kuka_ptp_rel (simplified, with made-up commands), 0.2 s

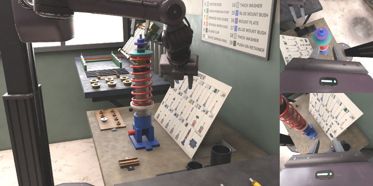R joints 82 67 -90 82 -63 29 -146, 543 -315 301, 15 57 -81, 97 -25 0, 47. L joints 98 35 -86 110 -59 25 -110, 410 -54 440, -15 -60 -79, -97 25 0, 43. Torso joints 820. Base. Camera 409 -1225 575, 0 95 -31, 100 -1 -3

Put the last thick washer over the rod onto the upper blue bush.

R: PTP_REL {A1 0.04, A2 -0.01, A3 -0.01, A4 -0.07, A5 -0.06, A6 0.05, A7 -0.05}
L: PTP_REL {A1 -3.44, A2 4.67, A3 -2.45, A4 5.71, A5 2.60, A6 -4.03, A7 -1.49}
L: GRIP(47.4)
